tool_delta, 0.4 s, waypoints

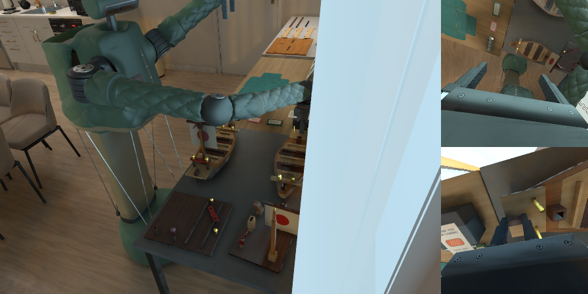R 336 822 1243, 0 100 0, -37 0 -93, 29. L 13 284 1346, 0 100 0, -26 0 -96, 110. Camera 907, -5 58 81, 100 8 0

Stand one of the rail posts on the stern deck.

R500500497500500500513 L500500500
